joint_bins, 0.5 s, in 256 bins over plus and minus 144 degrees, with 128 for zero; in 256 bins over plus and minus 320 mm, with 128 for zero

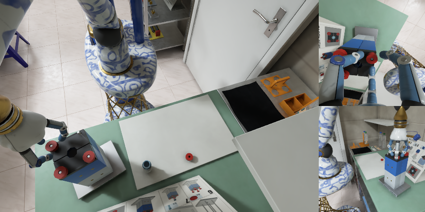R joints 16 19 -19 91 7 71 154, 453 -234 1087, 0 0 -100, -99 17 0, 44, tips 0 -30 147, 26 15 146, -26 15 147. Torso joints 539. Base. Camera 671 -16 1535, -46 19 -87, 33 94 3

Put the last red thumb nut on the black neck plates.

122 115 135 141 128 114 109 78 128 128 128 128 128 128 128 128 128 128 128 128 128
